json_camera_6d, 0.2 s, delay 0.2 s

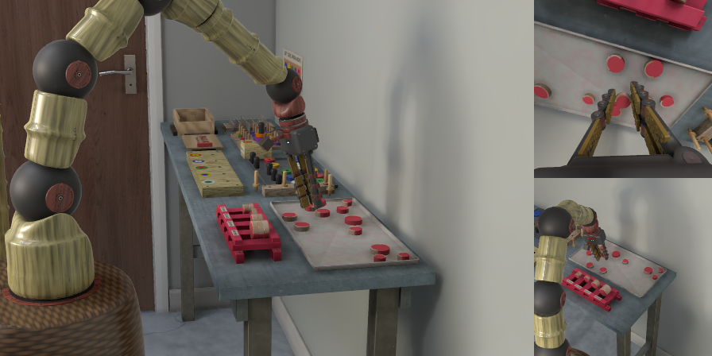R 107 49 1832, 25 93 27, -46 -13 88, 28. Base. Camera 600, 1 -96 -27
{"arm": {"position": [0.107, 0.049, 1.832], "rotation": [-0.850, 0.344, -0.400, -0.465, -0.131, 0.876], "gripper": 0.028}, "base": [0.000, 0.000, 0.000]}

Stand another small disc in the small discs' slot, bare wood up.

{"arm": {"position": [0.071, 0.034, 1.816], "rotation": [-0.250, 0.474, -0.844, -0.808, 0.378, 0.452], "gripper": 0.019}, "base": [0.000, 0.000, 0.000]}
